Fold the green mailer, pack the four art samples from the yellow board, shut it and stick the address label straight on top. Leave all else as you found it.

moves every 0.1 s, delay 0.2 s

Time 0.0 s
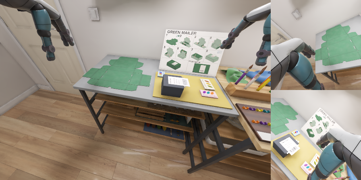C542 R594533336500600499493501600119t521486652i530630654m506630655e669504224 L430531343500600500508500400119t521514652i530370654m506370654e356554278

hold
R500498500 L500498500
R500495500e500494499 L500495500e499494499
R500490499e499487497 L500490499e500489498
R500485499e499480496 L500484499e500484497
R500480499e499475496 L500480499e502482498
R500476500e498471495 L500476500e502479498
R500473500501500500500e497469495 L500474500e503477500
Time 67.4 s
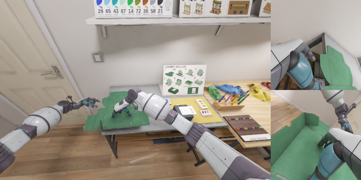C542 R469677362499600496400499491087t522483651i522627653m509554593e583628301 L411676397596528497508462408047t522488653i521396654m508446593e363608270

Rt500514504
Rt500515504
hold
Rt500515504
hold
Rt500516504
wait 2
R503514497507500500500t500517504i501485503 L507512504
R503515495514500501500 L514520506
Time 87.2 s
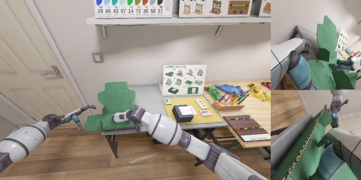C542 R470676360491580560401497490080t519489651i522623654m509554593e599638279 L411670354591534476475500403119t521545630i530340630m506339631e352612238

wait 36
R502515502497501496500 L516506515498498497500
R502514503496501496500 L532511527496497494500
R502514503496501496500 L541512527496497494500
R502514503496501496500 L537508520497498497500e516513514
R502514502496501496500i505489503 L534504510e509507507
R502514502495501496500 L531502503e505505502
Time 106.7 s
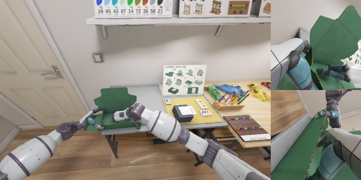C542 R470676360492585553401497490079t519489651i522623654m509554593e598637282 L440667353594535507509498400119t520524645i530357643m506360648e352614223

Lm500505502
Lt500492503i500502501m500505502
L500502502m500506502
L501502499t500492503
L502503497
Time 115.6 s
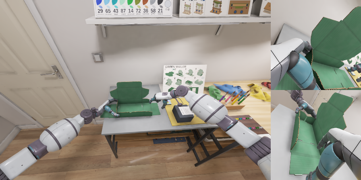C542 R549668386481598508410480539061t521502654i522612654m509554593e634613276 L465667379594534504505498400119t521520647i531361646m507360649e365621253

R488502535501503499500t500500499i500499500
R473502519t500500499i500503500m500500501
R465503500t500501500
R470501488
R481502477
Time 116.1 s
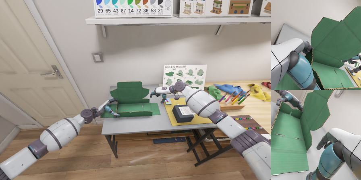C542 R544668400481598509413479544059t521503653i522611655m509554593e625615285 L465667379594534504505498400119t522520647i531361646m507360649e366621252

R491502472
R493501471
R488502472
R483502476
R480502481
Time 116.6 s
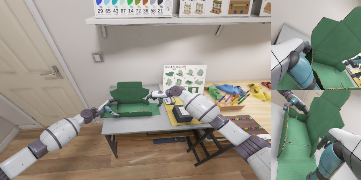C542 R537668387482598510413479545059t521504653i521612655m509554593e629617277 L465667379594534503504498400119t521520647i531361646m507360649e365621253

R479501487
R483501492
R503500498
R523500499i502504500
R538499489i501504500
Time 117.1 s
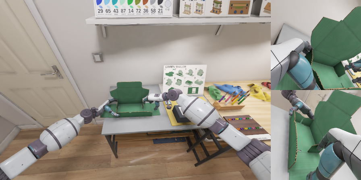C542 R530669381482598510413479545058t521504653i521609655m509554593e629618275 L465667379594534503504498400119t521520647i531361646m507360649e365620253

R541499475i500501500
R541500463
R538499459
R529500454
R516500453
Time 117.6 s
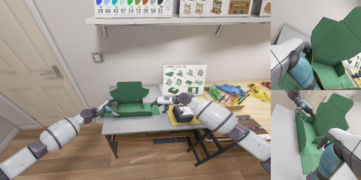C542 R550668368482598511413479545059t521504653i522612655m509554593e645610260 L465667379594534504505498400119t521520647i531361646m507360649e365621253

R495501462
R478502476
R468502494
R468502507
R477501519
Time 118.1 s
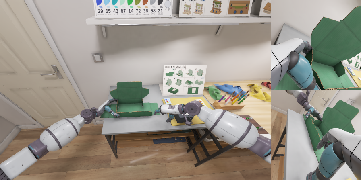C542 R547668353482598511413479545059t521504653i522612655m509554593e651606251 L465668379594534504505498400119t521520647i531361646m507360649e365621253

R487501527 L500502500
R491501530
R487501528
R482500523 L500502500499501500500
R478500517500500500500e483509519
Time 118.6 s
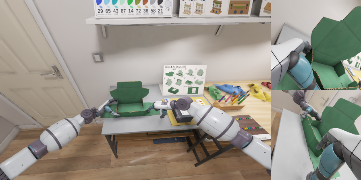C542 R538668364482598510413479544059t521504653i522611655m509554593e641614262 L465668379594534505506498400119t522520647i531361646m507360649e365621253

R478501511i499501499
R483501506 L500502499
R501500502i499505499
R519500499500499501500t500502500i499506499
R527498502501495504500i500504500
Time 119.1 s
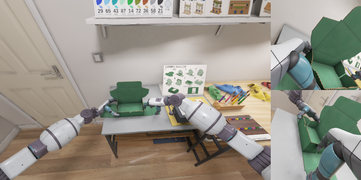C542 R531668369482598510413479544057t521504653i521608654m509554593e635617268 L465668379594534504505498400119t522520647i531361646m507360649e365621252

R523497507501490506500t500503500i501497500
R519495514501487508500t500504501i501494501
R515495516501485509500t500508501i501490501m500500497
R513495516501485510500t500503500i500497500m500500501
R513494516501485510500t500504500i500496500m500500499
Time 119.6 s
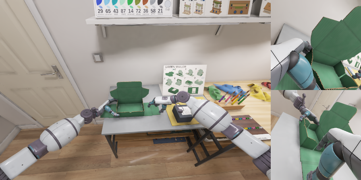C542 R541666373470595507409469528051t522509654i522606655m509554592e636616268 L465668379594534504505498400119t522520647i531361646m507360649e365621253

R514494517501485510500t500498500i500500499m500500502
R513495516501485509500t500501500i500498497
R511498515501486508500t500502496i500499496m500500501
R510501513501488507500t500504499i500498501m500500499
R507508509500491505500t499500500i500500498m500500499
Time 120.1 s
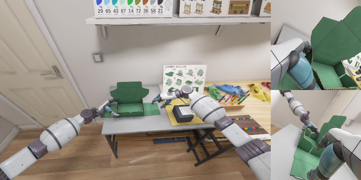C542 R546664380453588501412453506047t522511654i522602653m509554593e629619276 L465668379594534504505498400119t522520647i531361646m507360649e365621253

R504513505500495502500t500500499i500497495m500500499
R501512501t500503494i500498495m500500501
Rt500506500i500496501m500500499
R500501500t500499500i500500498m500500501
Rt500500497i500500498e503497501
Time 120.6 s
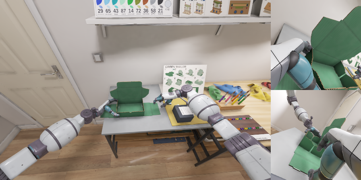C542 R548667383448585496415448496040t522516649i522599649m509554593e621620284 L465668379594534504505498400119t522520647i531361646m507360649e365621253

Rt500504495i500499499m500499500
Rt501511495i501493501m500500496
Rt500500497i500501499m500501500
R500502501m500500501 L500499500499500499500
R501504501500500501500 L500493500499500497500
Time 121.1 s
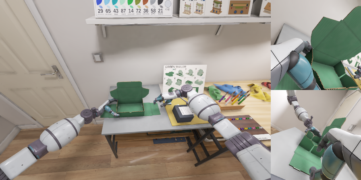C542 R548667382448585496415448496031t522523646i522594648m509554590e622619284 L465668379594534504505498400119t522520647i531361646m507360649e365621253

R501505501m500500501 L499488500500500496500
R501506501500500501500 L499484501500501496500
R501505501501500501500 L498484500500500495500
R501506501501500502500 L499485500500500495500
R501505501 L499489499500500496500
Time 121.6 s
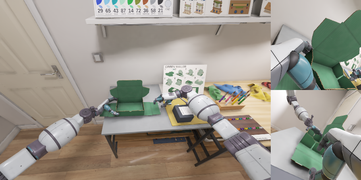C542 R549669383447585497416447496040t522517644i522599646m509554593e620620284 L465661379596529504504497400119t521520647i530361646m506360649e365621251

hold
L500499500
L501501500500500499500
hold
L500500500
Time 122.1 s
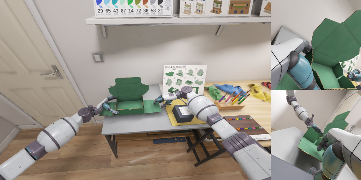C542 R549670383446584497416445496040t522517644i522599646m509554593e620621284 L465659378597525503504497400119t521520647i530361646m506360649e365622250

hold
hold
L500499499
R500500500
L500499499
hold
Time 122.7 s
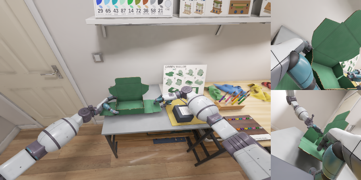C542 R549670383446584497416446496040t522517644i522599646m509554593e620621284 L465658378597525504504497400119t521520647i530361646m506360649e365622250

hold
hold
R490500499
R481500498 L500501500
R474500498 L500506500500500501500
R476500498 L500511500500500503500
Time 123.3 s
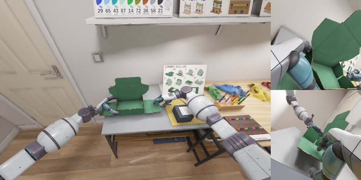C542 R545670383446584497416445496040t522517644i522599646m509554593e618622284 L465658378597525504504497400119t521520647i530361646m506360649e365622250

R480498499 L501514500500500504500
R487496499 L501515500500500505500
R491493499 L501516499500500505500
R493492499t500499503i500501503 L501514499500500505500
R493491499t500500503e503497501 L501509499
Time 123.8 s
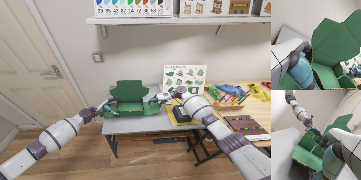C542 R537669382446584497416446496040t522516645i522599646m509554593e616623284 L465665378595532504505498400119t521520647i530361646m506360649e366621251

R492489500t500500503 L501503500
R492487499t501498505i499502504
R491487499t500502503i500501502
R490487499500500501500t500503504i500503505
R488486500500500502500t500505502i500501502
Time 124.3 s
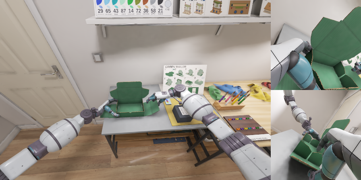C542 R533663382446584497416446496046t522512650i521602652m509554593e617622285 L465667378594534504505498400119t521520647i530361646m506360649e366621252

R486486499500500504500t500501502i500504502
R484485499500500504500t501502501i500501501
R483487499499500504500t503497501i500504501
R482487500500500505500t503500500i500500501
R481488499500499505500t501496500i500503500
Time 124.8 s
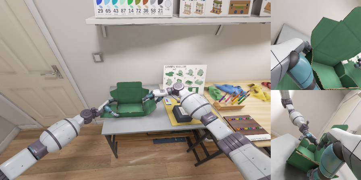C542 R526656382442581497419442496047t522513653i521606655m509554593e616623285 L465667378594534504505498400119t521520647i531361646m507360649e366621252

R480489499500500505500t499499500i500501500e492504502
R478489499499500506500t499495500i500504500e491505502 Le497495504
R476491499499500507500t499499500i500500499e488507502
R474493498500500507500t499497500i500503500
R477494499500500506500
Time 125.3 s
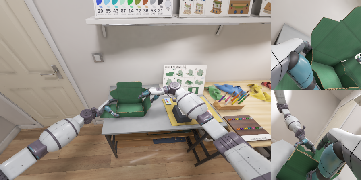C542 R515650381434575496425434496059t522503653i521609655m509554593e611626286 L465667378594534504505498400119t521520647i530361646m507360649e365620252

R495496500t500498500i500506500
R516496501t501503501i500502500
R530497502t501501501i500504500
R534497502500500500500t501503501i500502500
R537497502500500498500t500498501i500505500e518489497
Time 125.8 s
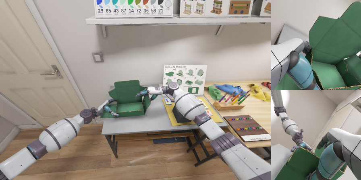C542 R516647381431572496428431496065t522499653i521614655m509554593e611627285 L465667378594534504505498400119t521520647i530360645m507360649e365620252

R539497502500500497500t500499500i500502500e521487497
R541497502500500496500t499495500i500505500e521486498
R539498502500500495500t499493500i500506500e518487498
R526497502i500506500e512490499
hold
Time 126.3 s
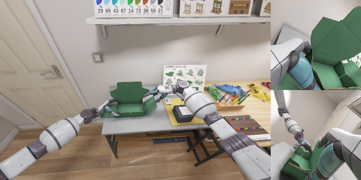C542 R536646382435576497424435496074t522494653i521622655m509554593e620621283 L465667378594534504505498400119t521520647i531361646m507360649e365620253

R500502500
hold
hold
Ri501500500m500500501
Rt500499500i503502500m499501514
Rt500497500i506504500m498512538
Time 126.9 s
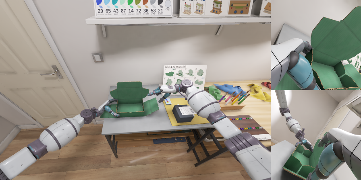C542 R539646383436576497424436496078t521491653i521624654m508554593e621620284 L465667378594534504505498400119t521520647i531361646m507360649e365620253

Rt500496499i507505499m497546556
Ri506503500m498572546
Rm499563523
Rm500531503
Rm500512499
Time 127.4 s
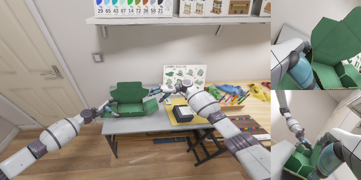C542 R539646383436577497424436496116t521487652i530629654m505618655e621620284 L465667378594534504505498400119t521520647i531361646m507360649e365620253

hold
R505502500500500498500i500498501m500501500
R515505500500500494500t500502501m500499500
R523508500501500491500t500503501i500496501m500496500
R526509500501500490500t500504501
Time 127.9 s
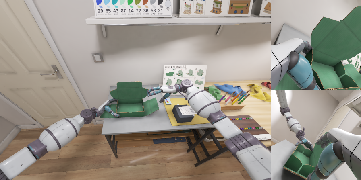C542 R541647382438579497421438496119t521487652i530628654m505628654e623619283 L465667378594534504504498400119t521520647i531361646m507360649e365620253

R526510500501500490500t500505501i500495500m500495500
R525509500500500490500t500510502i500495501
R525510500500500489500t500501500i500499500m500499500
R525509500500500489500t500502500i500498500m500497500e514486500
R525509500501500490500t500501499i500497499m500495500e514486499
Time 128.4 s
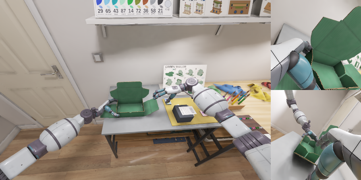C542 R555652383453588498412453495106t521496654i530622655m505623654e629613283 L465667378594534504505498400119t521520647i531361646m507360649e365620253

R526509501501500490500t500503499
R523511500500500491500t500503500i500496500m500495500
R519513500500500492500t500504500i500496500m500496500
R512516500500500494500t500511501i500492501m500496500
R505519501t500501500i500499500m500499500
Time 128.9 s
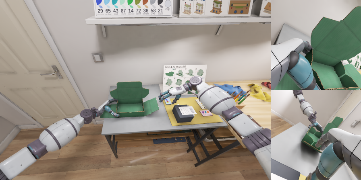C542 R567658382468595498405468495098t522498653i530617655m506617654e634608282 L465667378594534504505498400119t521520647i531361646m507360649e365620253

R495520500t500502500i500498500m500496500
R485518499500500499500t500502499i500497499m500495500
R476511499500500500500t500503500i500496500m500495500
R471504499500500502500t500504500i500495500m500495500
R470495499500500505500t500505500i500494500m500495500
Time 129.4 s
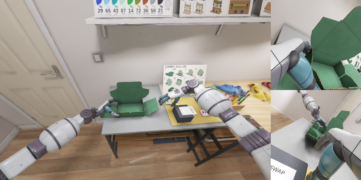C542 R563666382471596498405470495085t522505653i530610654m506611654e631611283 L465667378594534504505498400119t521520647i531361646m507360649e365620252

R467487497500500508500t500504500i500495500m500499501e493507501
R465484497499499510500t500504500i500495500m500501501
R468479499499500511500t500504500i500496500
R468482499499500512500t500504500i500495500m500495500
R467487498500500512500t500504500i500496500
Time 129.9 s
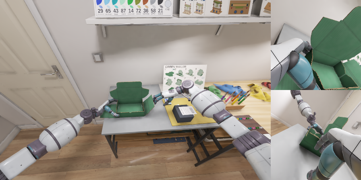C542 R548659382457590498410457496072t522510653i530603655m506602655e626615283 L465667378594534504505498400119t521520647i530361646m507360648e365620252

R467492499500500512500t500504500i500496500m500496500
R466497498499499512500t500504500
R467502498499499511500t500502500e480516501
R468506498500499510500t500509500i500494500m500501500e480515500
R468511498500499508500t500502500i501500500m500505500e479515500
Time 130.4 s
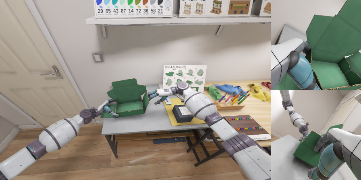C542 R532654381438579497421438496060t522516653i530598655m506594654e618623283 L464667378594534504505498400119t521521647i529359645m507360649e365620252

R469510499500500507500i500501500m500508501e478514501 Lt497492503
R471511500500500502500t499500500i500501500m500504501e483509504
R471513500500500493500t500501500m500504501 Lt500487504i502504502m498509503
R473514500500499484500t500504500i500501501m500501501
R476514498501499479500t500504500i500501501m500501501
